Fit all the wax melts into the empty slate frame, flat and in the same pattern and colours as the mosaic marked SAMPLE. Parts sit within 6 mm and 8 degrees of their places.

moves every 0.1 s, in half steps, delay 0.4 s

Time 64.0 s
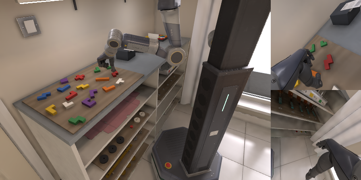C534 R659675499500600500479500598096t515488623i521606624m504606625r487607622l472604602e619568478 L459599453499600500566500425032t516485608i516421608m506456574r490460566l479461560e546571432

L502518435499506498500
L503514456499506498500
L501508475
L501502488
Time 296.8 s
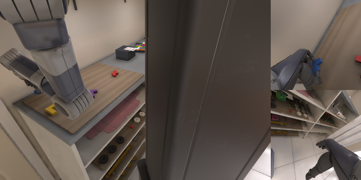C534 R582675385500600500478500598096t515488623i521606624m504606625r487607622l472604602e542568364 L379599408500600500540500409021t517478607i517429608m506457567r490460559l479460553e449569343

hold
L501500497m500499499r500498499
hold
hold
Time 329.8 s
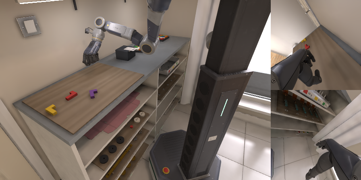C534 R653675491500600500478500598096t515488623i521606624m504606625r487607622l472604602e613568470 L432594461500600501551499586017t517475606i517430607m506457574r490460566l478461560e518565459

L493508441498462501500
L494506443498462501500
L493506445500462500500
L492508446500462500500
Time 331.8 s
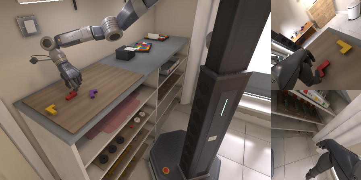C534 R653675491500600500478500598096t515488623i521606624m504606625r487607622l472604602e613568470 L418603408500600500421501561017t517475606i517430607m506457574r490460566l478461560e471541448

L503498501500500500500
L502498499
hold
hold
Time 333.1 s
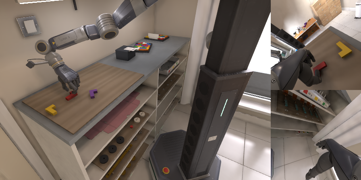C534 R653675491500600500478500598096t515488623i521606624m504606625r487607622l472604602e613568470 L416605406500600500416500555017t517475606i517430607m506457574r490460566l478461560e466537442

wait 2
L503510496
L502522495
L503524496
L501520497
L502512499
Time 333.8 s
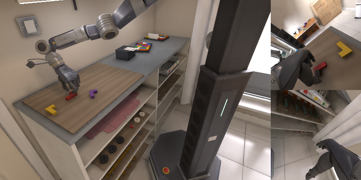C534 R653675491500600500478500598096t515488623i521606624m504606625r487607622l472604602e613568470 L416605406500600500416500555017t517475606i517430607m506457574r490460566l478461560e466537442

L502506499
hold
hold
hold
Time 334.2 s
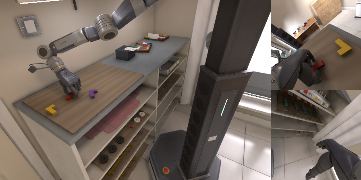C534 R653675491500600500478500598096t515488623i521606624m504606625r487607622l472604602e613568470 L416611406500600500416500555017t517475606i517430607m506457574r490460566l478461560e465537439

Lt501495500i500505500
hold
hold
Li500505500
Lt500499500
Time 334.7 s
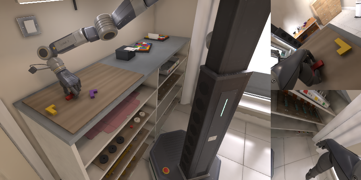C534 R653675491500600500478500598096t515488623i521606624m504606625r487607622l472604602e613568470 L416611406500600500416500555017t517475606i517430607m506457574r490460566l478461560e465537438

Lt500498500i501505500
Lt500497500i501505500
Lt500500499i500501499
Lt500497498i500503498m500500498r500500498l501500498
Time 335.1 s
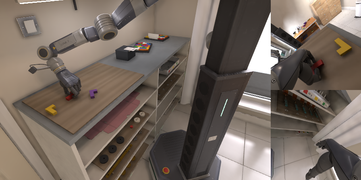C534 R653675491500600500478500598096t515488623i521606624m504606625r487607622l472604602e613568470 L416611406500600500416500555009t518470606i518437608m506457574r490460566l478461560e465537438

Lt501494496i501506496m500500497r500500497
L502490499t501493497m500500497r500500497l501500497
L502478499t501493497i502508496m500500497r500500497
L504468498m500500497r500500497l501500498
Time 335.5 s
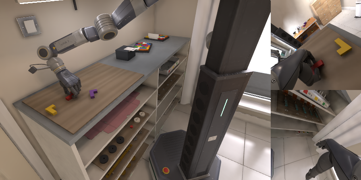C534 R653675491500600500478500598096t515488623i521606624m504606625r487607622l472604602e613568470 L416611406500600500416500555008t517470606i518439608m506457574r490460566l478461559e465537438

L504466498t500493497m500500497r500500497l500500498
L504474498m500500497r500500497l500500498
hold
Lm500500497r500499497l500499498
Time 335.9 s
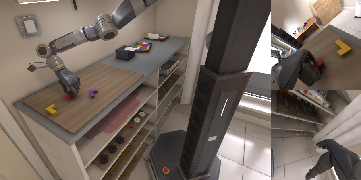C534 R653675491500600500478500598096t515488623i521606624m504606625r487607622l472604602e613568470 L416608406500600500416500555006t518469606i519439608m506457570r490460562l479461556e466537439

hold
L502498499m500500497l500499498
L504494505500504500500e503498514
L509490514500508500500m500499498r499499499l500499499
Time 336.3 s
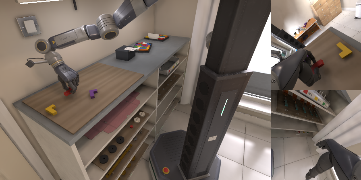C534 R653675491500600500478500598096t515488623i521606624m504606625r487607622l472604602e613568470 L416604406500600500416500555006t518468606i519439608m506457567r490460559l479461554e466537442

L518488527500514500500
L526484541500522500500
L531482554500530500500m500499500r500498499l500499499
L535486563500534500500
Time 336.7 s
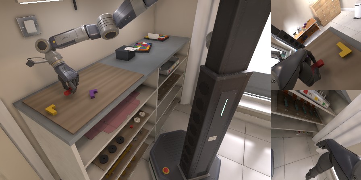C534 R653675491500600500478500598096t515488623i521606624m504606625r487607622l472604602e613568470 L416604407500600500418500557006t518468606i519439608m506456564r490459557l478459552e467537443

L537490567500536500500
L537492567500538500500
L535494567499538498500
L535496567499536498500
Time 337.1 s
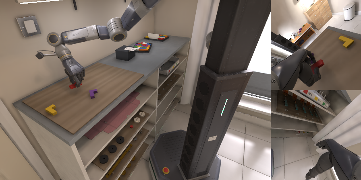C534 R653675491500600500478500598096t515488623i521606624m504606625r487607622l472604602e613568470 L421601415500600500427500569006t518468606i519439608m506455563r490458556l478458551e476544455

L536496569500536500500
L536496569500536500500
L534498570500538500500e561518511
L534500570502538499500
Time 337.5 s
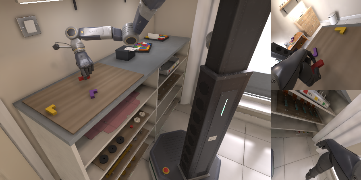C534 R653675491500600500478500598096t515488623i521606624m504606625r487607622l472604602e613568470 L429599433500600499453501588007t518468606i519439608m506455563r490457556l478458551e493552465

L535498572501536497500
L535498572499536498500
L535498572500536500500
L535500572502538499500
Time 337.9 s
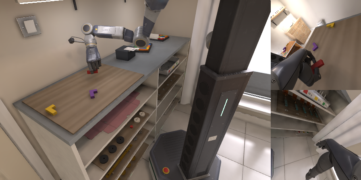C534 R653675491500600500478500598096t515488623i521606624m504606625r487607622l472604602e613568470 L437599449499600499481501598007t518468606i519439608m506455563r490457556l478458551e508558467

L533500573502538499500
L534498575500536500500
L534496575500536500500
L534494575500538500500
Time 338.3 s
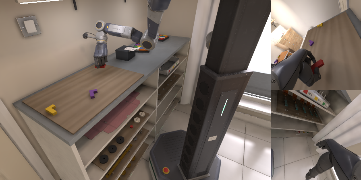C534 R653675491500600500478500598096t515488623i521606624m504606625r487607622l472604602e613568470 L444599466500600499509501600007t518468606i519439608m506455563r490457556l478458551e519561467

L536488574500536500500
L537478576501536497500
L535468576501538497500
L535462576500538500500
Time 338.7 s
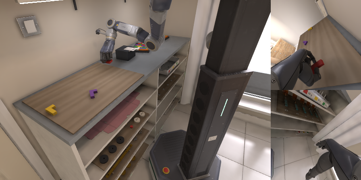C534 R653675491500600500478500598096t515488623i521606624m504606625r487607622l472604602e613568470 L452599483499600499538501593007t518468606i519439608m506455563r490457556l478458551e526562465

L535462576500536500500
L538468577500536500500
L538478577502536499500
L538490577502538499500
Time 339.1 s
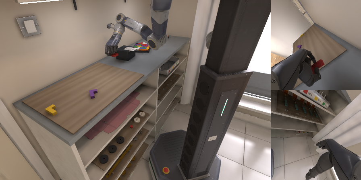C534 R653675491500600500478500598096t515488623i521606624m504606625r487607622l472604602e613568470 L460593500500600499563501578007t518468606i519439608m506455563r490457556l478458551e529561467

L538496577500538500500
L538498577500538500500
L538498577502536499500
L540498578502536499500e515480522
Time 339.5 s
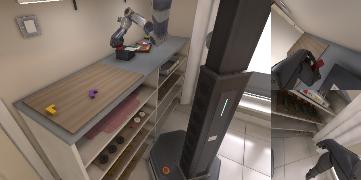C534 R653675491500600500478500598096t515488623i521606624m504606625r487607622l472604602e613568470 L468587518500600499582501557007t518468606i519439608m506455563r490457556l478458551e532559471

L540498578503538501500
L540498578503538501500
L540498578502536499500
L542500577502536499500
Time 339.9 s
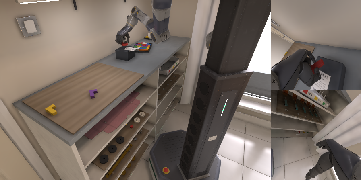C534 R653675491500600500478500598096t515488623i521606624m504606625r487607622l472604602e613568470 L476587536499600498595501531007t518468606i519439608m506455563r490457556l478458551e534556475

L540512574500536500500
L538530568500534500500
L529548555502528499500
L519562535502518499500
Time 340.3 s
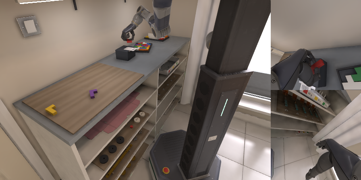C534 R653675491500600500478500598096t515488623i521606624m504606625r487607622l472604602e613568470 L485587555499600499600501503007t518468606i519439608m506455563r490457556l478458551e536551480

L510560520502510499500
L504544509502506499500
L504522503
L500508500
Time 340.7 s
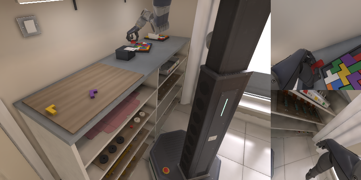C534 R653675491500600500478500598096t515488623i521606624m504606625r487607622l472604602e613568470 L493596569499600498598501479007t518468606i519439608m506455563r490457556l478458551e535545485

hold
hold
L500498496
Lt501494497
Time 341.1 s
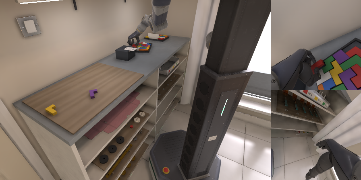C534 R653675491500600500478500598096t515488623i521606624m504606625r487607622l472604602e613568470 L494604572499600499597501475007t518468606i519439608m506455563r490457556l478458551e533543487

hold
hold
hold
L496498495
hold
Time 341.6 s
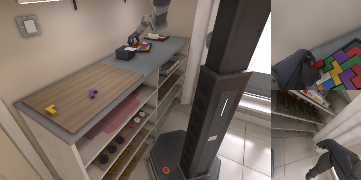C534 R653675491500600500478500598096t515488623i521606624m504606625r487607622l472604602e613568470 L494604572499600499597501476007t518468606i519439608m506455563r490457556l478458551e532543487

hold
hold
hold
hold
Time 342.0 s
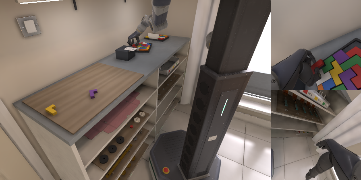C534 R653675491500600500478500598096t515488623i521606624m504606625r487607622l472604602e613568470 L494604571499600499597501476007t519468606i519439608m506455563r490457556l478458551e532544487

hold
L501502497500502500500
L502506495498504501500
L502508495
L501508497500502500500
L499506498
L501506497
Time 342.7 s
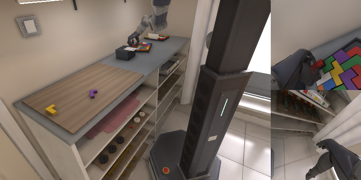C534 R653675491500600500478500598096t515488623i521606624m504606625r487607622l472604602e613568470 L494605571499600499597501475007t519468606i519439608m506455563r490457556l478458551e532544487

L502506499
L502504499
L504502498
L504500500
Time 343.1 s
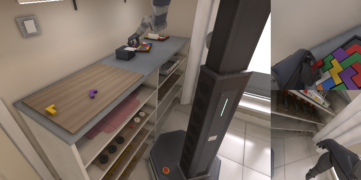C534 R653675491500600500478500598096t515488623i521606624m504606625r487607622l472604602e613568470 L494607571499600498596501474007t519468606i519439608m506455563r490457556l478458551e532544487

hold
hold
hold
hold
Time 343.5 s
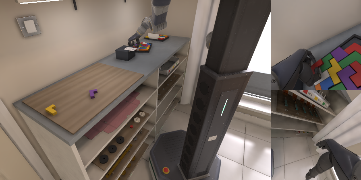C534 R653675491500600500478500598096t515488623i521606624m504606625r487607622l472604602e613568470 L494608571499600498596501474007t519468606i519439608m506455563r490457556l478458551e532543487

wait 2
Lt500497499i500504498
Lt499500500i500501500
Lt500502500i500499500
Lt500503501i500497500
Lt500504500i500496500
Lt500505500i500495500m500501503r500501502l500501501
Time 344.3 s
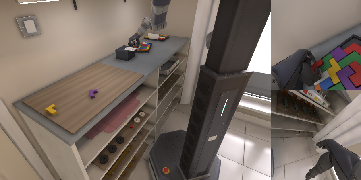C534 R653675491500600500478500598096t515488623i521606624m504606625r487607622l472604602e613568470 L495608572499600498596501474007t519468606i519439608m506455563r490457556l478458551e532543488

Lt499503500i499496500m500501507r500503503l501503503
Lt499501500m500502507r500501505l501502506
Lm500501507r500501503l501501504
Lr500500502l500500502
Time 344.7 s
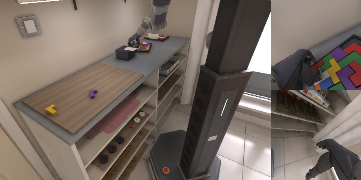C534 R653675491500600500478500598096t515488623i521606624m504606625r487607622l472604602e613568470 L495608572499600498596501474011t519471607i519436608m506455563r490457556l478458551e532543488

Lm500500503r500499504l500500502
Lr500499504
hold
L500490496t499501500i499499500r500501501l500500502
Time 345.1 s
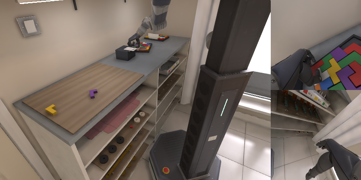C534 R653675491500600500478500598096t515488623i521606624m504606625r487607622l472604602e613568470 L495608572499600498596501474015t518474607i518432608m506457571r490459561l478460556e532543488

L500474496r500501501
L494454492500498500500
L485434483500496500500t500501500r500501501
L475426468500494500500l501501501
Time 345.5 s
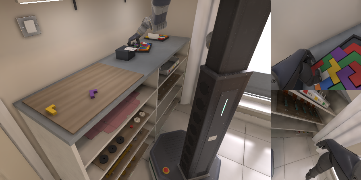C534 R653675491500600500478500598096t515488623i521606624m504606625r487607622l472604602e613568470 L495608572499600498596501474015t518474607i518432608m506457574r490458564l478460557e532543488

L460430450500490500500
L446448435499486498500e505524478
L434474423499484498500
L428492417500482500500
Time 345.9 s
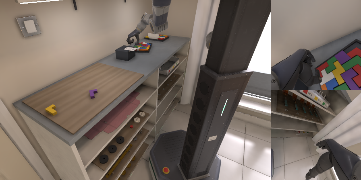C534 R653675491500600500478500598096t515488623i521606624m504606625r487607622l472604602e613568470 L493598570499600498597501475016t517475607i517431608m506457574r490459565l478460559e534545486

L427498413500480500500
L429500412500480500500
L433500413500482500500
L435500412500482500500
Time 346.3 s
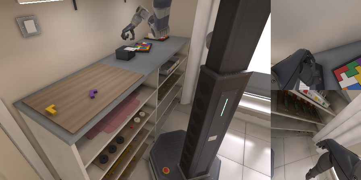C534 R653675491500600500478500598096t515488623i521606624m504606625r487607622l472604602e613568470 L482587557500600499599500484017t517476607i517431608m506457574r490460566l479461560e534552480

L434502410498480501500
L437508411498480501500
L439520412500482500500
L442532413500482500500
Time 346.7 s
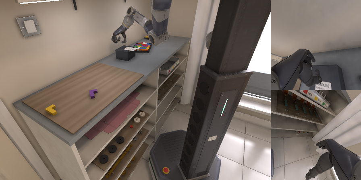C534 R653675491500600500478500598096t515488623i521606624m504606625r487607622l472604602e613568470 L466587538500600499600500499017t517476607i517431608m506457574r490460566l479461560e531558472

L446538411501482502500
L447536410501482502500
L449530409500482500500
L450520406500482500500
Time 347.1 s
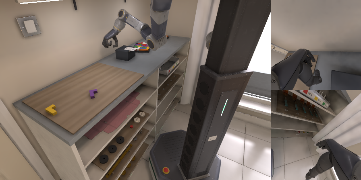C534 R653675491500600500478500598096t515488623i521606624m504606625r487607622l472604602e613568470 L452590518500600499599500514017t517476607i517431608m506457574r490460566l479461560e528563465

L450510402501482502500
L454502400501482502500
L455498399500482500500
L457498398500482500500
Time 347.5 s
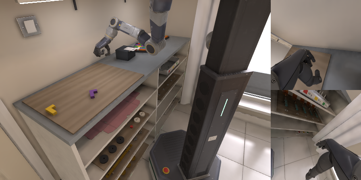C534 R653675491500600500478500598096t515488623i521606624m504606625r487607622l472604602e613568470 L440598498500600499596500527017t517476607i517431608m506457574r490460566l479461560e526566458

L459498398500482500500
L463500396498482501500
L464498395499482503500e480494505
L466498394501482502500e477492507
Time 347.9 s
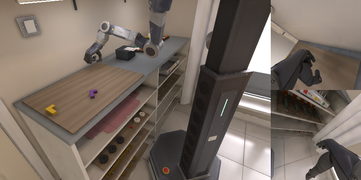C534 R653675491500600500478500598096t515488623i521606624m504606625r487607622l472604602e613568470 L429599476500600500591500541017t517476607i517431608m506457574r490460566l479461560e523568454

L469498395500482500500m500500501
L471500394500482500500
L471500394499482503500
L473500393499482503500
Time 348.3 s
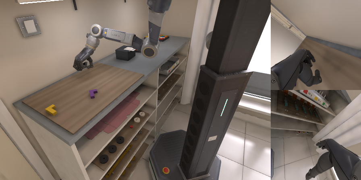C534 R653675491500600500478500598096t515488623i521606624m504606625r487607622l472604602e613568470 L421599453500600500585500553017t517476607i517431608m506457574r490460566l479461560e518567453

L474500392500482500500
L476500392500482500500
L479502392499482503500
L479504392499482503500
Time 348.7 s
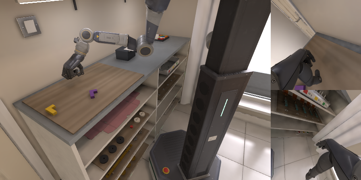C534 R653675491500600500478500598096t515488623i521606624m504606625r487607622l472604602e613568470 L414599429500600500577500564017t517476607i517431608m506457574r490460566l479461560e510565454

L479508392500482500500
L481514402500484500500
L484518417498486501500
L489516436498490501500
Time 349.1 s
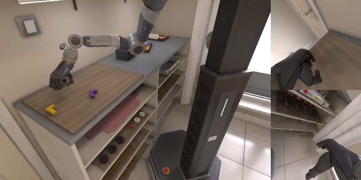C534 R653675491500600500478500598096t515488623i521606624m504606625r487607622l472604602e613568470 L408600405500600501567500574017t517476607i517431608m506457574r490460566l479461560e498562452

L495514458499494503500
L498508477499496503500
L500502491
hold
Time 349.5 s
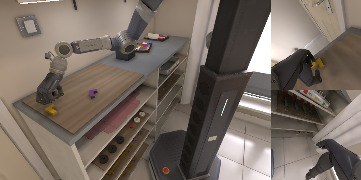C534 R653675491500600500478500598096t515488623i521606624m504606625r487607622l472604602e613568470 L404603383501600501557499582017t517476607i517431608m506457574r490460566l479461560e486557445

hold
hold
hold
L504498500
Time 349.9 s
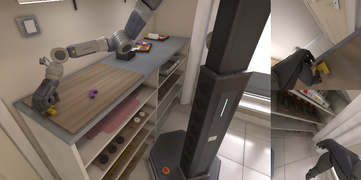C534 R653675491500600500478500598096t515488623i521606624m504606625r487607622l472604602e613568470 L402605377500600501555500584017t517476607i517431608m506457574r490460566l479461560e483555442

hold
hold
hold
hold
hold
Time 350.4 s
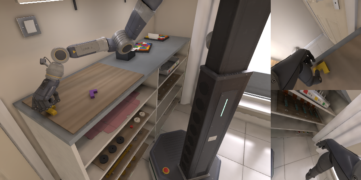C534 R653675491500600500478500598096t515488623i521606624m504606625r487607622l472604602e613567470 L402605377500600500555500584017t517476607i517431608m506457574r490460566l479461560e483556442

hold
L502510499
L503522501
L504524498
L503520496
L502514499
L502506499
hold
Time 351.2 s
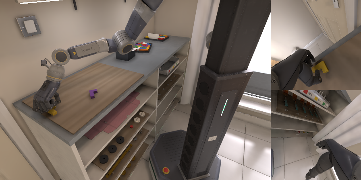C534 R653675491500600500478500598096t515488623i521606624m504606625r487607622l472604602e613567470 L403608378500600500555500584017t517476607i517431608m506457574r490460566l479461560e484556442

hold
hold
Lt501495500i501505500
hold
